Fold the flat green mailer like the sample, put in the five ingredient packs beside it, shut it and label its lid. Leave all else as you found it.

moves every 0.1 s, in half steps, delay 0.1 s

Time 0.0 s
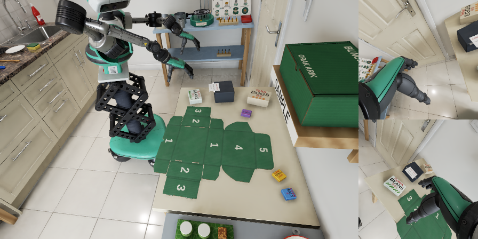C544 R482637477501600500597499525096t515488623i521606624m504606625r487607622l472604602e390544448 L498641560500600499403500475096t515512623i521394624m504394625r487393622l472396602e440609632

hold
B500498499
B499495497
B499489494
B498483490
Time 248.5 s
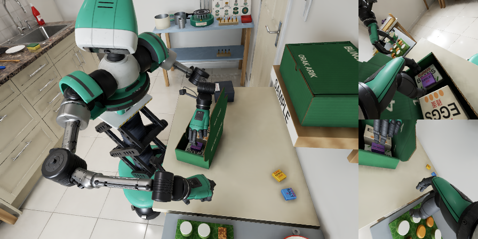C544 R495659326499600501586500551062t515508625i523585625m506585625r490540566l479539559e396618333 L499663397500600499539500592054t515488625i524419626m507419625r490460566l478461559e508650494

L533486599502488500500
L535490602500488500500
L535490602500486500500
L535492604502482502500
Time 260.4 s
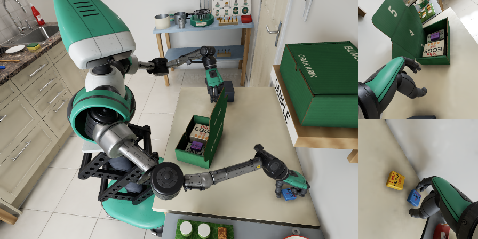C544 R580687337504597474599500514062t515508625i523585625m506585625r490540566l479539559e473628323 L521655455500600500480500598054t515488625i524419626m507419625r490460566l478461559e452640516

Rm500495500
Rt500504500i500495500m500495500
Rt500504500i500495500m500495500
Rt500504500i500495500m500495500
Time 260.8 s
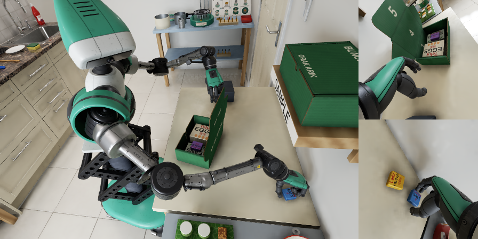C544 R580687337504597474599500514052t515513625i523580625m506580626r490540566l479539559e473628323 L521655455500600500480500598054t515488625i524419626m507419625r490460566l478461559e452640516

Rt500504500i500495500m500495500
Rt500504500i500495500m500495500
Rt500504500i500495500m500495500
Rt500504500i500495500m500495500
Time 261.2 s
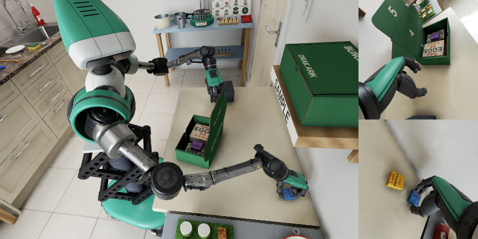C544 R580687337504597474599500514039t515518625i523572625m506572626r490540566l479539559e473628323 L521655455500600500480500598054t515488625i524419626m507419625r490460566l478461559e452640516

Rt500500499i500498500m500498500
Rt500505499m500498499
Rt500510498i500497499m500497498r500500497l500501498
Rt501513498i500495499m500495498l501500497
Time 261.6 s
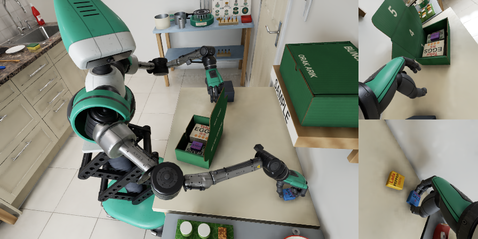C544 R580687337504597474599500514038t515518624i523571626m506571626r490540566l479539559e473628323 L521655455500600500480500598054t515488625i524419626m507419625r490460566l478461559e452640516

Rr500500497l501500497
Ri499494499m500494499r500500497l501500498
Rr500500497l500500498
Rr500500497l500500498
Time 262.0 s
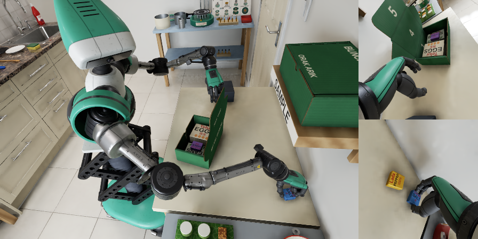C544 R580687337504597474599500514035t515520624i523570625m506570625r490540562l479539555e473628323 L521655455500600500480500598054t515488625i524419626m507419625r490460566l478461559e452640516

hold
Rt501512498r500500497l500501498
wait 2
Rr499501499l500501499
hold
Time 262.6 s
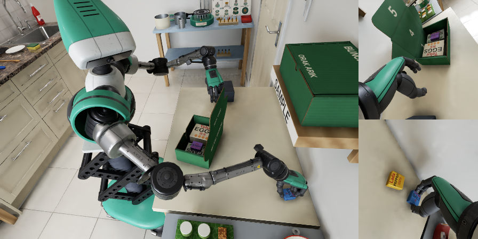C544 R580687337504597474599500514035t515520624i523570625m506570626r490540557l479540552e473628323 L521655455500600500480500598054t515488625i524419626m507419625r490460566l478461559e452640516

R498496500
R499484504r500501499l500501499
R499468508
R498454512
R496450513r500502499
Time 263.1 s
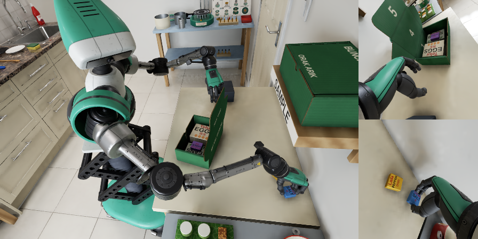C544 R580681339504597474599500514035t515520624i523570625m506570626r490541556l478542551e473627322 L521655455500600500480500598054t515488625i524419626m507419625r490460566l478461559e452640516

R485450512502498500500
R469456508502496500500
R440468504504492501500
R415478499508488503500
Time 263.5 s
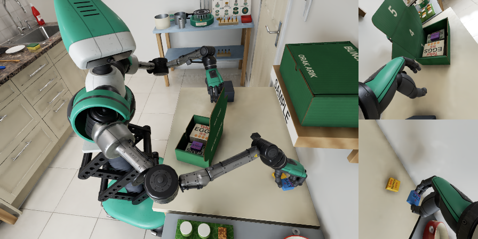C544 R573672341505597476598500518035t515520624i523570625m506570626r490543556l478542551e468624315 L521655455500600500480500598054t515488625i524419626m507419625r490460566l478461559e452640516

R399482495510486503500
R390484494511484505500
R390486494511484505500
R390486494511484505500
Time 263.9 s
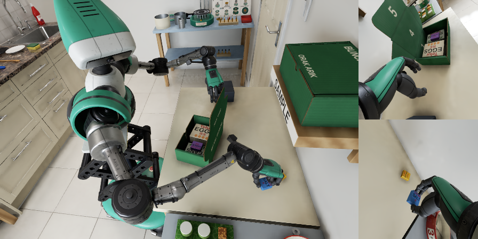C544 R551668339506598483596499528035t515520624i523570625m506570626r490543556l478542551e449615301 L521655455500600500480500598054t515488625i524419626m507419625r490460566l478461559e452640516

R390486494511484505500
R390486492511484505500
R390486492511484505500e405420486
R390486494511484505500e405426496
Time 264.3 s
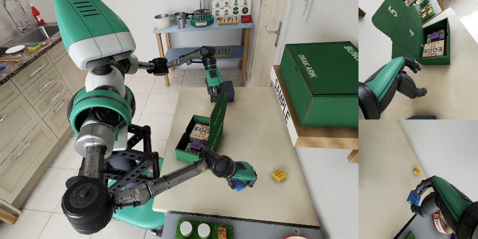C544 R528665338505599490592499539035t515520624i523570625m506570626r490543556l478542551e429598295 L521655455500600500480500598054t515488625i524419626m507419625r490460566l478461559e452640516

R390486494513484504500
R393486495513484504500
R399488501510478503500
R408490508510472501500
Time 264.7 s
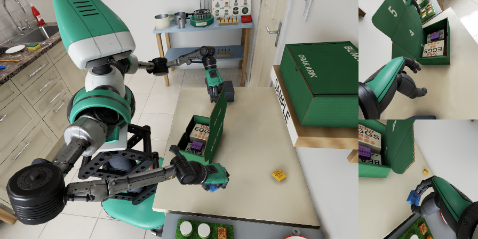C544 R505662338505600498586497551035t515520624i523570625m506570626r490543556l478542551e409584298 L521655455500600500480500598054t515488625i524419626m507419625r490460566l478461559e452640516

R419492514510464501500
R429494525512456499500
R438496536512448497500
R447498545510444497500
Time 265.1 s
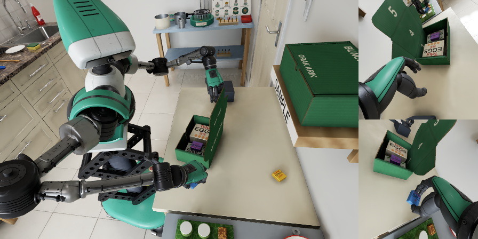C544 R491661342506600506570492571035t515520624i523570625m506570626r490543556l478542551e397586300 L521655455500600500480500598054t515488625i524419626m507419625r490460566l478461559e452640516

R462500551510448497500
R475500560508454497500
R491500570506462497500
R502500578506472497500
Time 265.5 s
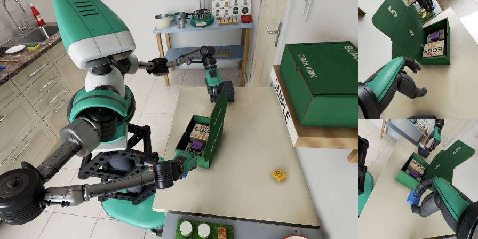C544 R483661356505599513537486592035t515520624i523570625m506570626r490543556l478542551e400594298 L521655455500600500480500598054t515488625i524419626m507419625r490460566l478461559e452640516

R517500587504486498500
R528498593502494498500
R534498596500500498500
R540500598500504498500
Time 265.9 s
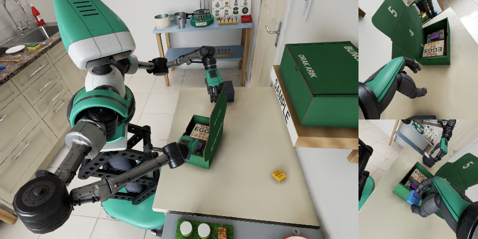C544 R488661376505599515530484594035t515520624i523570625m506570626r490543556l478542551e417597295 L521655455500600500480500598054t515488625i524419626m507419625r490460566l478461559e452640516

R546500597495508495500
R552500596489512491500
R558500593484516486500
R564500589480520482500e632556552
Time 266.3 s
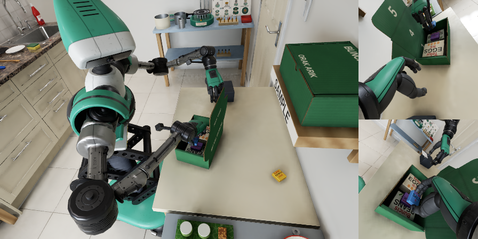C544 R497662394509599509535489593035t515520624i523570625m506570626r490543556l478542551e436605296 L521655455500600500480500598054t515488625i524419626m507419625r490460566l478461559e452640516

R563500581477520481500e628544569
R557498569477520481500
R540498549484516486500
R524498527491510491500
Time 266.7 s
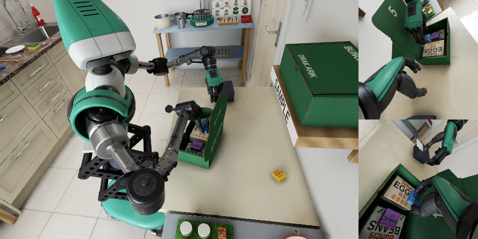C544 R511662411521597490547499588035t515520624i523570625m506570626r490543556l478542551e466616312 L521655456500600500480500598054t515488625i524419626m507419625r490460566l478461559e452640516

R511500509
hold
hold
hold
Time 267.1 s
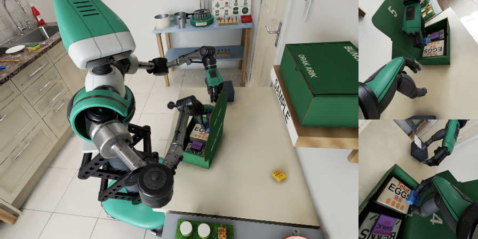C544 R512662412522597488549500587035t515520624i523570625m506570626r490543556l478542551e468617314 L521655455500600500480500598054t515488625i524419626m507419625r490460566l478461559e452640516

hold
hold
hold
R500500498
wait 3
R500532500t500511499m500494498
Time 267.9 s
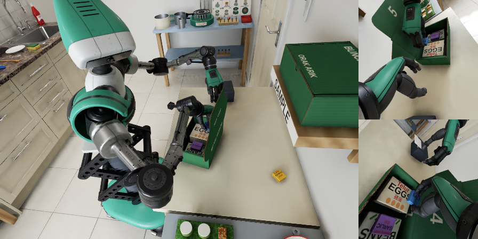C544 R512662412522597488549500587035t515520624i523570625m506570626r490543556l478542551e468617313 L521655455500600500480500598054t515488625i524419626m507419625r490460566l478461559e452640516

R502564500
R502564500
R500542500
R498522500
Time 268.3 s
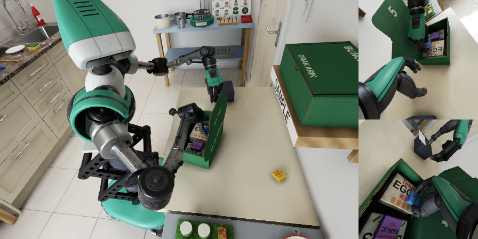C544 R513673411522597488549500587035t515520625i523570625m506570625r490543556l478542551e467621314 L521655455500600500480500598054t515488625i524419626m507419625r490460566l478461559e452640516

hold
R500504500498500500500
hold
hold
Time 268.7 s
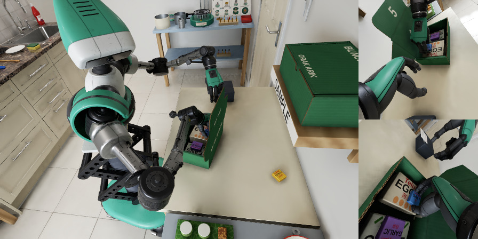C544 R512674412523597488549500587035t514520625i523570625m506570625r490543556l478542551e467622314 L521655455500600500480500598054t515488625i524419626m507419625r490460566l478461559e452640516

Rt502509499i500496499m500496499
Rt501503500i500499500m500499500
Rt500499500i500501500m500501500
Rt500499500i500501500m500501500
Rt500498500i500502500m500502500
Rt500498500i500503500m500502500
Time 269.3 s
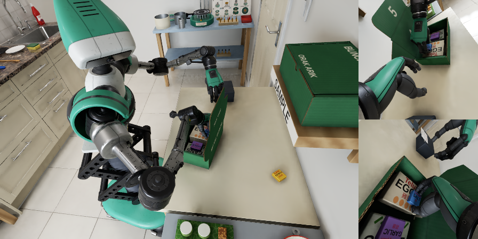C544 R513675412523597487549500587039t514517625i523571625m506572625r490543556l478542551e467622314 L521655455500600500480500598054t515488625i524419626m507419625r490460566l478461559e452640516

Rt500495500i500508500m500506500r500499501l500499501
Rt500494500i500512500m500509500r500499502
Rt501496500i500513500r500498506l501498505
Ri501510500r500499504l501499504
Ri501507500
